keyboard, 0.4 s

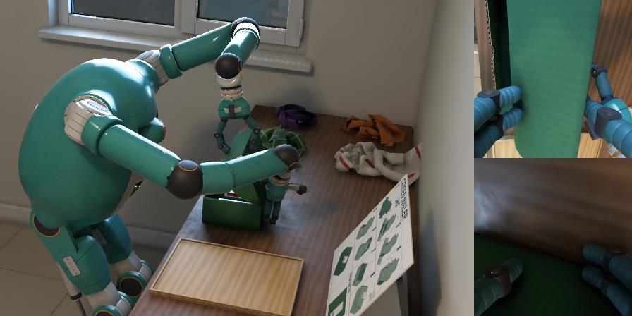R 156 926 1696, -8 90 43, -6 43 -90, 56, tips 0 -38 145, 12 36 146, -12 36 146. L 58 755 1742, 20 98 -7, 96 -21 -17, 57, tips 0 37 145, 12 -37 146, -12 -36 146. Base. Camera 1787, 3 41 91, 100 -7 0

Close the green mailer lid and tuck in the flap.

R> x1 L> f2 x1
